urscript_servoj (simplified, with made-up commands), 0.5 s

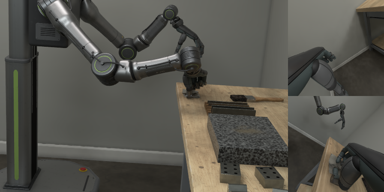R joints 39 43 63 89 -95 -76, 698 -425 157, 11 22 -97, 18 95 24, 9, tips 21 37 128, 21 75 129, 7 52 88, -12 48 79, -26 46 71. L joints 41 17 102 14 -104 14, 729 265 200, 0 0 -100, -100 0 0, 114, tips 18 13 147, 25 -124 148, 5 -124 149, -15 -125 145, -33 -123 122. Torso joints 701. Camera 520 -2346 690, -1 96 -28, 100 2 6
right: servoj([0.6880, 0.7571, 1.1079, 1.5520, -1.6591, -1.3345])
right: rq_move(235)
right: set_thumb([0.021, 0.037, 0.128])
right: set_index([0.021, 0.075, 0.129])
right: set_middle([0.007, 0.052, 0.088])
right: set_ring([-0.012, 0.048, 0.079])
right: set_little([-0.026, 0.046, 0.071])
left: servoj([0.7144, 0.3012, 1.7832, 0.2458, -1.8197, 0.2454])
left: rq_move(0)
left: set_thumb([0.018, 0.013, 0.147])
left: set_index([0.025, -0.124, 0.148])
left: set_middle([0.005, -0.124, 0.149])
left: set_ring([-0.015, -0.125, 0.145])
left: set_little([-0.033, -0.123, 0.122])
set_torso([0.701])

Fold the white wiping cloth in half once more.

right: servoj([0.6881, 0.7569, 1.1071, 1.5521, -1.6590, -1.3353])
right: rq_move(255)
right: set_thumb([0.021, 0.042, 0.128])
right: set_index([0.022, 0.066, 0.130])
right: set_middle([0.007, 0.051, 0.088])
